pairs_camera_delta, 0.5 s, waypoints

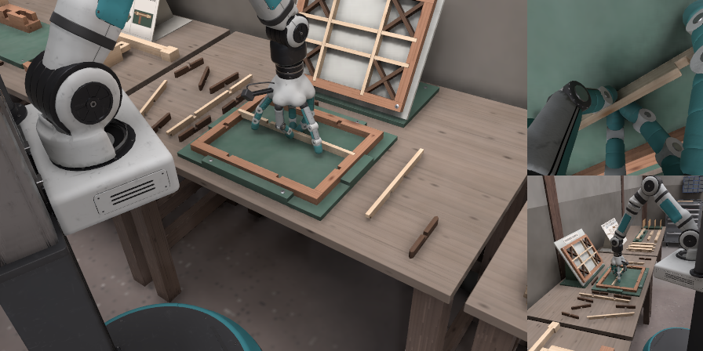R 68 -104 1284, 8 78 62, 61 -53 59, 5, tips 0 -10 146, 89 -29 145, 6 9 146, -6 9 146, -89 -29 145. Base. Camera 769, -8 -77 -63

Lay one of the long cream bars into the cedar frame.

position x=+0 y=+4 z=+3 rotation rx=-0.1 ry=+0.8 rz=-0.1 grip=-5 thumb thumb_x=+0 thumb_y=+21 thumb_z=-14 index index_x=+0 index_y=+0 index_z=+0 middle middle_x=-11 middle_y=-15 middle_z=-11 ring ring_x=+9 ring_y=-17 ring_z=-12 little little_x=+0 little_y=+0 little_z=+0 | base forward=+0 left=+0 turn_left=+0.0
